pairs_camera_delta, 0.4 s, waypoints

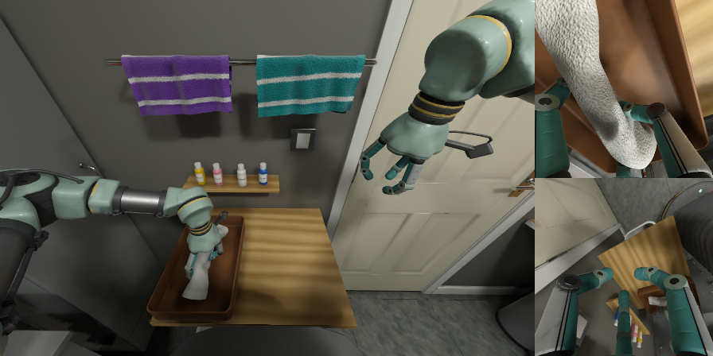R 255 2 394, 0 68 73, -87 36 -33, 36, tips 0 -26 147, 22 13 146, -22 13 147. L -184 260 577, 0 82 57, 100 1 -1, 80, tips 0 -4 140, 60 -36 146, -60 -36 146. Base. Head 0 35. Camera 598, 0 -82 -58

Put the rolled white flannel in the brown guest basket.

R: position x=+0 y=+0 z=+0 grip=-1 thumb thumb_x=+0 thumb_y=+0 thumb_z=+0 index index_x=+0 index_y=+0 index_z=+0 middle middle_x=+0 middle_y=+0 middle_z=+0 | L: position x=-30 y=+11 z=+9 rotation rx=+0.1 ry=+0.0 rz=+0.0 grip=-1 thumb thumb_x=+0 thumb_y=-4 thumb_z=-3 index index_x=-2 index_y=+2 index_z=+1 middle middle_x=+2 middle_y=+3 middle_z=+1 | head pan=-0.1 tilt=+0.0
